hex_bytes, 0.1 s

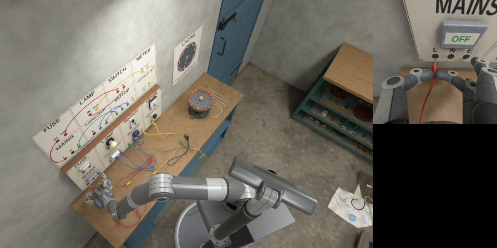R -435 1451 433, -68 50 54, 63 1 78, 4, tips 0 -16 160, 30 94 177, 0 12 161, -30 93 177. Base. Camera 2381, 6 85 53, 100 -7 0

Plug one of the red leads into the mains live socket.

8087FA81E7F57FB806FFF800800800800800800800800800800800800800800800
